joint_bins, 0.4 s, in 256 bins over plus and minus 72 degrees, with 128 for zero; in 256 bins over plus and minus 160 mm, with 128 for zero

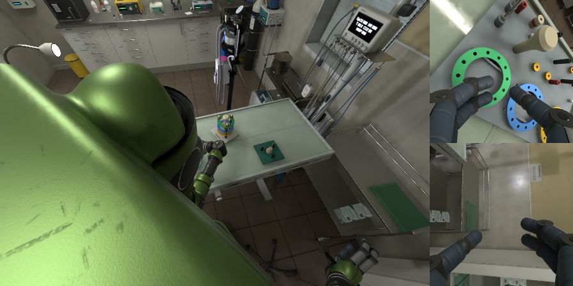R joints 3 -35 144 1 -69 -1, 441 -239 375, 98 -4 -17, 17 -1 99, 49, tips 0 -34 145, 12 33 146, -12 33 146. L joints 30 -7 88 -70 -83 -103, 260 524 113, -42 35 -84, -13 89 44, 20, tips 0 19 145, 12 -18 147, -12 -18 147. Torso joints 831. Base. Head 52 57. Camera 75 56 988, 34 43 -83, 79 -62 0

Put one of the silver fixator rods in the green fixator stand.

128 128 128 128 128 128 100 128 128 128 128 128 128 128 128 128 126 124 119 112 132 94 40 128 128 128 128 128 128 128 128 128 128 128 128 128 128 128
